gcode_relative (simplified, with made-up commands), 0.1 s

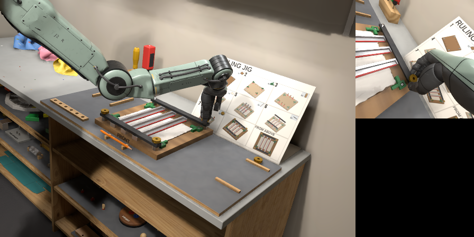R 718 -253 841, -2 -1 -100, 85 53 -2, 25, tips 19 34 149, 31 78 150, 8 78 150, -13 49 80. Base. Camera -349 -937 1406, 72 55 -42, 65 -75 12

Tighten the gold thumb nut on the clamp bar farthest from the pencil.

G91 G1 X-0.5 Y-0.4 Z0.0 A0.2 B0.3 C-5.1 S8.6
M100 (thumb) 0.4 -1.6 -0.9
M100 (index) -0.9 2.3 -0.9
M100 (middle) 0.0 2.5 -0.8
